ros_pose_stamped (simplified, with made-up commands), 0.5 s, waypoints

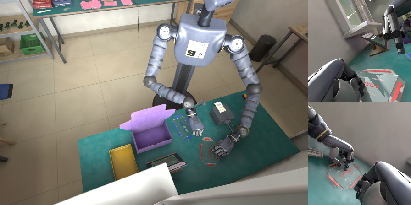R 576 119 833, 31 28 -91, 80 44 41, 0, tips 21 44 80, 17 48 125, 6 44 75, -10 41 66, -22 39 60. L 651 218 790, 31 -49 -82, -72 45 -54, 0, tips 22 -44 80, 17 -49 125, 6 -44 74, -10 -40 66, -22 -39 60. Base. Camera 1010 -158 1784, -54 -5 -84, -18 98 6
right_pose: {position: {x: 0.5764, y: 0.1194, z: 0.8327}, orientation: {x: 0.489, y: 0.846, z: 0.204, w: 0.063}}
right_gripper: {position: 0.0000}
right_thumb: {thumb_x: 0.0209, thumb_y: 0.0441, thumb_z: 0.0804}
right_index: {index_x: 0.0173, index_y: 0.0482, index_z: 0.1247}
right_middle: {middle_x: 0.0061, middle_y: 0.0437, middle_z: 0.0745}
right_ring: {ring_x: -0.0102, ring_y: 0.0407, ring_z: 0.0660}
right_little: {little_x: -0.0222, little_y: 0.0387, little_z: 0.0598}
left_pose: {position: {x: 0.6512, y: 0.2185, z: 0.7898}, orientation: {x: -0.430, y: 0.851, z: -0.300, w: 0.028}}
left_gripper: {position: 0.0000}
left_thumb: {thumb_x: 0.0215, thumb_y: -0.0437, thumb_z: 0.0805}
left_index: {index_x: 0.0170, index_y: -0.0488, index_z: 0.1248}
left_middle: {middle_x: 0.0058, middle_y: -0.0437, middle_z: 0.0744}
left_ring: {ring_x: -0.0099, ring_y: -0.0405, ring_z: 0.0662}
left_little: {little_x: -0.0222, little_y: -0.0387, little_z: 0.0598}
base: {forward: 0.0000, left: 0.0000, turn_left: 0.000}

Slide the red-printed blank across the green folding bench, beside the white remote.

right_pose: {position: {x: 0.5770, y: 0.1195, z: 0.8322}, orientation: {x: 0.489, y: 0.846, z: 0.204, w: 0.063}}
right_thumb: {thumb_x: 0.0214, thumb_y: 0.0441, thumb_z: 0.0805}
right_index: {index_x: 0.0174, index_y: 0.0479, index_z: 0.1250}
right_middle: {middle_x: 0.0061, middle_y: 0.0435, middle_z: 0.0748}
right_ring: {ring_x: -0.0103, ring_y: 0.0407, ring_z: 0.0659}
right_little: {little_x: -0.0225, little_y: 0.0390, little_z: 0.0592}
left_pose: {position: {x: 0.6371, y: 0.2171, z: 0.7863}, orientation: {x: -0.354, y: 0.885, z: -0.302, w: -0.004}}
left_thumb: {thumb_x: 0.0215, thumb_y: -0.0439, thumb_z: 0.0806}
left_index: {index_x: 0.0173, index_y: -0.0453, index_z: 0.1233}
left_middle: {middle_x: 0.0058, middle_y: -0.0437, middle_z: 0.0743}
left_ring: {ring_x: -0.0099, ring_y: -0.0407, ring_z: 0.0666}
left_little: {little_x: -0.0225, little_y: -0.0390, little_z: 0.0592}
